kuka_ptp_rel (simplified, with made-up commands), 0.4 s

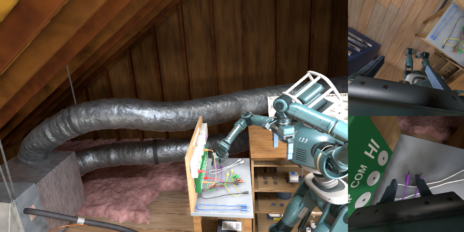R joints 84 66 -104 106 52 -89 123, 448 -447 48, 14 -54 -83, -97 -23 -1, 48. L joints 160 48 -118 98 -43 110 -132, 331 250 449, 0 0 -100, 0 -100 0, 110. Torso joints 378. Base. Camera 886 1316 1038, -10 -94 -32, -98 14 -11

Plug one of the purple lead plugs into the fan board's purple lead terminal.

R: PTP_REL {A1 -0.56, A2 -0.84, A3 -0.10, A4 -1.03, A5 0.05, A6 -0.38, A7 0.97}
L: PTP_REL {A1 -0.02, A2 -0.04, A3 0.00, A4 -0.09, A5 0.00, A6 0.04, A7 -0.05}
